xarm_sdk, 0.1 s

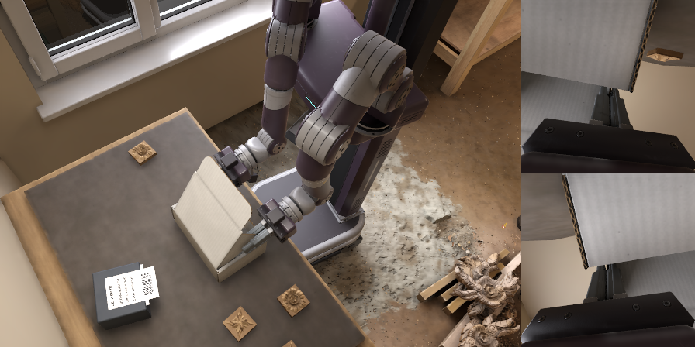R 472 105 118, 97 13 -22, -13 99 1, 7. L 439 298 122, 96 18 -20, -19 98 -2, 6. Base. Camera 627 662 1115, -27 -45 -85, -90 44 4
right.set_servo_cartesian([472.2, 104.9, 117.8, 177.1, 77.4, -175.1])
right.set_gripper_position(59)
left.set_servo_cartesian([438.5, 298.2, 122.1, -174.1, 78.1, -163.3])
left.set_gripper_position(58)
base.move(0.0, 0.0, 0.0)

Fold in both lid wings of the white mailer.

right.set_servo_cartesian([473.0, 106.5, 117.4, 177.3, 77.4, -175.0])
right.set_gripper_position(57)
left.set_servo_cartesian([439.0, 298.6, 121.4, -174.0, 78.1, -163.2])
left.set_gripper_position(54)
base.move(-0.1, 0.0, 0.0)
